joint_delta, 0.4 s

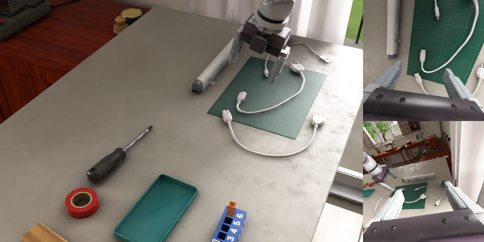R joints -2 10 85 79 -65 -70 -167, 399 14 243, 41 87 -29, 89 -45 -11, 94. L joints 38 4 88 77 155 3 -52, 305 378 107, 20 13 -97, -60 -77 -23, 94. Torso joints 840. Camera -562 689 674, 77 -12 -62, -17 -99 -1

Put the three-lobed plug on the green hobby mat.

R500497500503501501500500 L499494479529494498507501
